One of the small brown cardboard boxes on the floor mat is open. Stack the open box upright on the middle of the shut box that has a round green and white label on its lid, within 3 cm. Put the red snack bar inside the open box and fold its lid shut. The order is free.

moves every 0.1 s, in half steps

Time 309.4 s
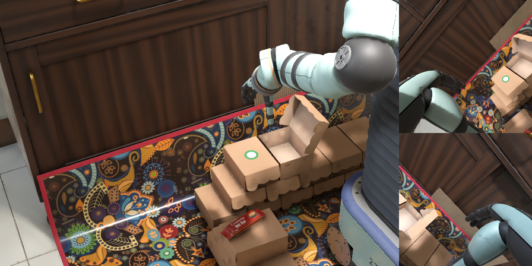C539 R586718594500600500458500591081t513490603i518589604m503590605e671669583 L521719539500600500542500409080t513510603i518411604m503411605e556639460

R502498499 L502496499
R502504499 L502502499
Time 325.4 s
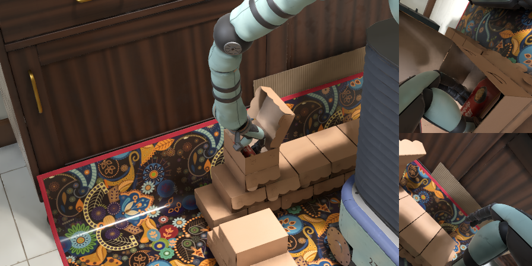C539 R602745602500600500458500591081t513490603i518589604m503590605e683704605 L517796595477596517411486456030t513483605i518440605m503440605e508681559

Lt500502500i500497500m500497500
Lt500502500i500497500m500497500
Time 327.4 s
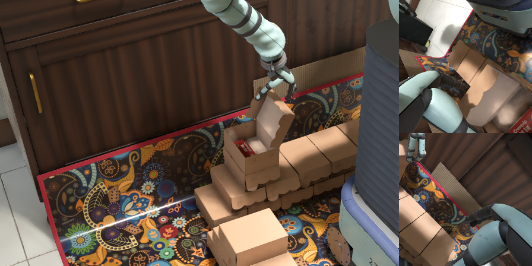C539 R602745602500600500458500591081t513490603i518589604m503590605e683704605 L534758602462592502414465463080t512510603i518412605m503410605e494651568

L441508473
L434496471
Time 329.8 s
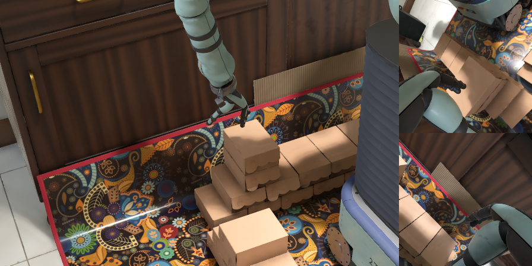C539 R602745602500600500458500591081t513490603i518589604m503590605e683704605 L503758581462592503414465462080t512510603i518412605m503410605e488642555

L509436459
L509460471
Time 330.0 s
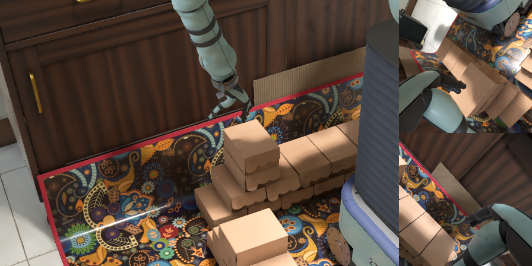C539 R603745602500600500458500591081t513490603i518589604m503590605e683703605 L504753577462592503414465462080t512510603i518412605m503410605e486636549

L507480485
hold
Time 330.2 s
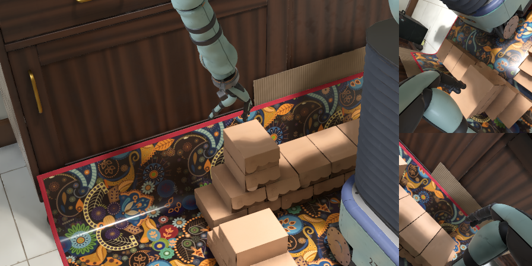C539 R603746602500600500458500591081t513490603i518589604m503590605e683704605 L504751576462592503414465462080t512510603i518412605m503410605e486634547

hold
hold
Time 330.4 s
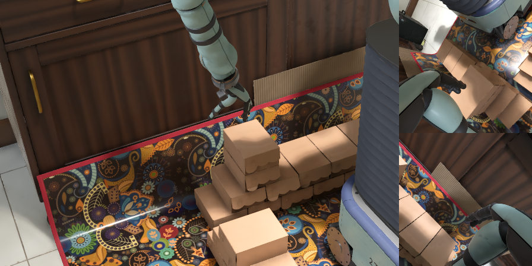C539 R602745602500600500458500591081t513490603i518589604m503590605e683704605 L504751576462592502414465462080t512510603i518412605m503410605e486634547

hold
hold
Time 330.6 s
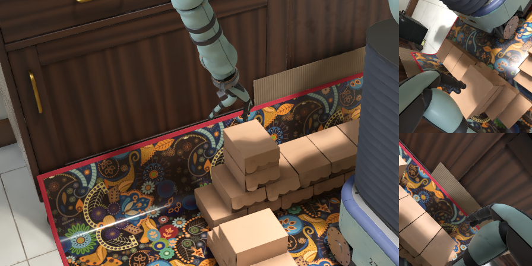C539 R602745602500600500458500591081t513490603i518589604m503590605e683704605 L504751576462592502414466462080t512510603i518412605m503410605e486634547

hold
hold
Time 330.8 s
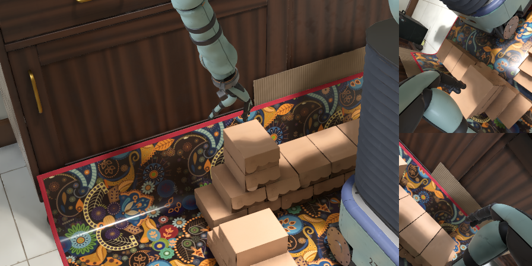C539 R602745602500600500458500591081t513490603i518589604m503590605e683704605 L504751576462592502414466462080t512510603i518412605m503410605e486634547

hold
hold
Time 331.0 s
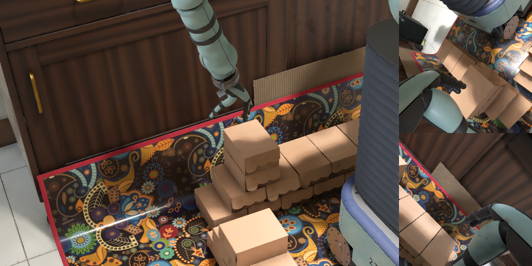C539 R602745602500600500458500591081t513490603i518589604m503590605e683704605 L504751576462592502414466462080t512510603i518412605m503410605e486634547

hold
hold
hold
